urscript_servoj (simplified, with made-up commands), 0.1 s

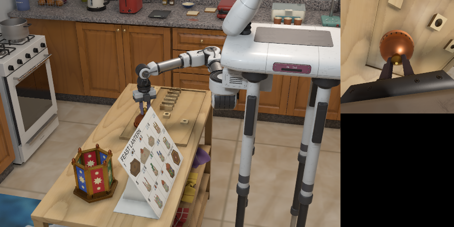R joints 78 98 -93 114 -83 84 90, 660 -160 104, 0 0 -100, -81 -59 0, 25. Torso joints 670. Base. Camera 53 1685 1181, 22 -84 -49, -97 -24 -2
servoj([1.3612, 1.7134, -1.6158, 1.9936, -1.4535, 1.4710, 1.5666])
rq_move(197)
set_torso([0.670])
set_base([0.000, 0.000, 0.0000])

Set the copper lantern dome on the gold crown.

servoj([1.3432, 1.7649, -1.5460, 1.9917, -1.3800, 1.5142, 1.5889])
rq_move(254)
set_base([0.000, 0.000, 0.0001])
